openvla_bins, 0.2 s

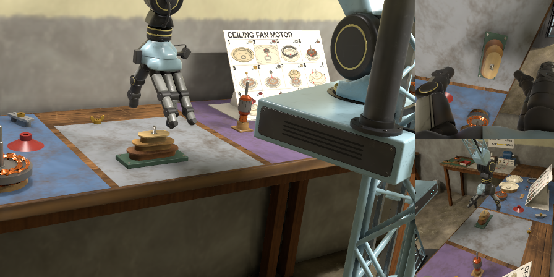R -138 -72 1457, -12 93 34, 64 33 -69, 134, tips 0 -80 176, 30 119 162, 0 77 178, -30 125 157. Camera 540, 10 -94 -32

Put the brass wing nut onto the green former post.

112 113 147 140 87 123 200 128 131 128 128 128 128 128 123 128 128 128 128
